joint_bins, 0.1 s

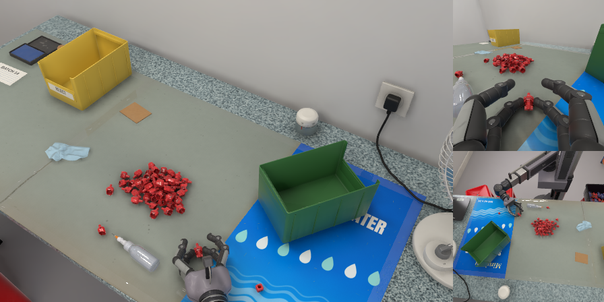R joints -48 66 65 76 -89 1, 282 619 26, -71 66 -24, 68 73 -1, 42, tips 18 -29 147, 18 29 146, -18 15 146, -18 -15 147. Torso joints 508. Camera 630 196 899, -38 58 -72, 84 55 0

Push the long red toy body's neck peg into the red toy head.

128 128 128 129 128 128 86 128 128 128 128 128 128 128 128 128 128 128 128 133
